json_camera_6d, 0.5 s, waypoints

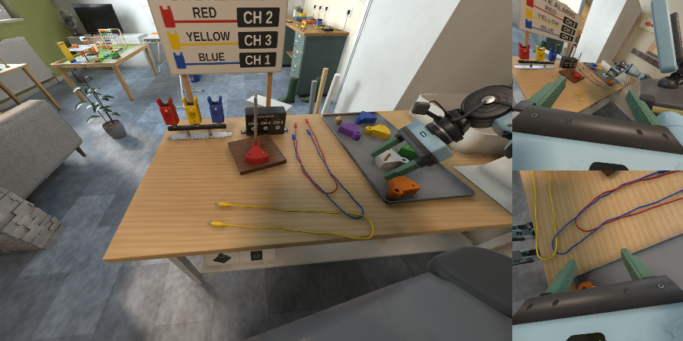R 354 -20 481, -58 53 62, 9 -72 69, 82. L -358 60 69, 73 -44 52, 67 35 -66, 110. Base. Head -15 46. Camera 420, 0 -69 -72
{"right": {"position": [0.354, -0.020, 0.481], "rotation": [-0.807, -0.458, -0.373, 0.087, -0.716, 0.693], "gripper": 0.082}, "left": {"position": [-0.358, 0.060, 0.069], "rotation": [-0.109, -0.830, -0.547, 0.670, 0.345, -0.657], "gripper": 0.110}, "base": [0.000, 0.000, 0.000], "head": [-0.264, 0.804]}

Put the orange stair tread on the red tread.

{"right": {"position": [0.442, -0.010, 0.469], "rotation": [-0.804, -0.311, -0.507, -0.156, -0.712, 0.685], "gripper": 0.081}, "left": {"position": [-0.358, 0.060, 0.070], "rotation": [-0.108, -0.830, -0.547, 0.671, 0.345, -0.657], "gripper": 0.110}, "base": [0.000, 0.000, 0.000], "head": [-0.267, 0.803]}
